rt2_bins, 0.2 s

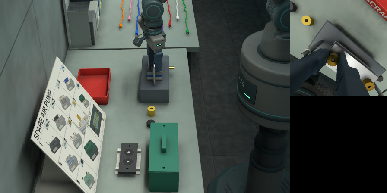R 498 -121 130, 0 -1 -100, 5 -100 1, 23. Camera 966 1348 1146, -22 -77 -60, -95 30 -2

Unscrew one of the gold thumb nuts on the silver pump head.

0 128 128 129 128 126 137 254
